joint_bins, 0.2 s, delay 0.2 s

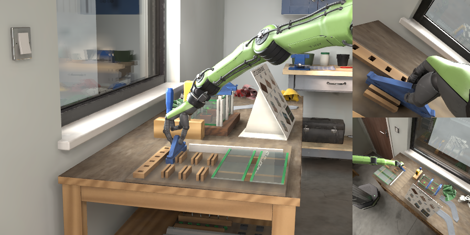R joints -58 74 29 30 122, 78 -828 64, 0 0 -100, 56 -83 0, 10, tips 15 34 124, 24 58 125, 7 59 125, -10 38 62. Torso joints 721. Base. Camera 1117 355 451, -65 -74 -19, -75 66 0

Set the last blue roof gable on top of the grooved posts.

129 127 130 126 127 0 128 128 128 128 128 128 128 128 128 128 128 128 140 128 128 128
